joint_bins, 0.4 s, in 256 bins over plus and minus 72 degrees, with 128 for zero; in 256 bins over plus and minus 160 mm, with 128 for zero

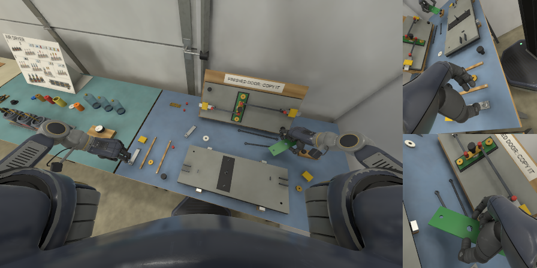R joints 103 80 -114 100 103 -36 -40, 374 -393 113, 0 5 -100, 90 42 2, 26, tips 17 19 107, 16 75 108, 6 45 63, -10 42 56, -22 42 51. L joints 97 73 -107 93 110 -78 -99, 302 359 108, 0 0 -100, 0 100 0, 32, tips 15 -24 124, 24 -70 125, 6 -70 125, -10 -40 66, -22 -39 60. Torso joints 697. Base. Head 0 60. Camera 98 0 691, 50 0 -87, 0 -100 0

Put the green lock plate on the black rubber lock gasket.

117 131 124 141 126 117 118 28 128 128 128 128 128 128 128 128 128 128 128 128 128 128 128 128 128 128 128 128 128 128 85 128 128 128 128 128 128 128 128 128 128 128 128 128 128 128 128 128 128 128 128 128
